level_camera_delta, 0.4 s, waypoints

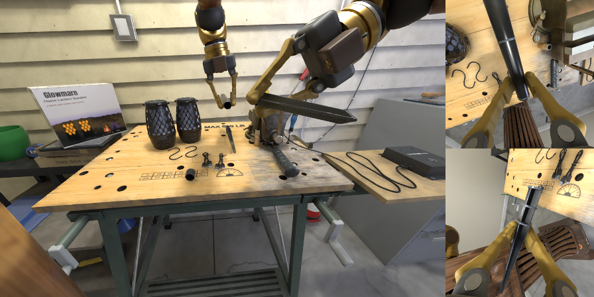R 58 45 241, -79 61 -2, 61 79 3, 9. L 11 86 475, 20 98 0, 98 -20 8, 21. Camera 251, -1 46 89, 100 1 0

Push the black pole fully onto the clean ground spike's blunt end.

R500500500500500500491 L535461409497496472479
